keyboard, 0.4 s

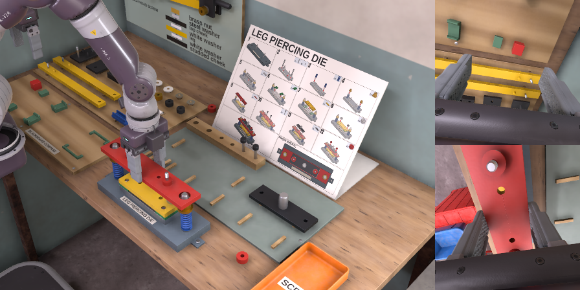R -159 820 979, -1 100 0, 71 1 70, 56. L -547 777 1469, 0 100 1, -71 0 70, 94. Base. Camera 934, 0 61 79, 100 0 0

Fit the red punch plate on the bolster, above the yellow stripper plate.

R> f19 x10
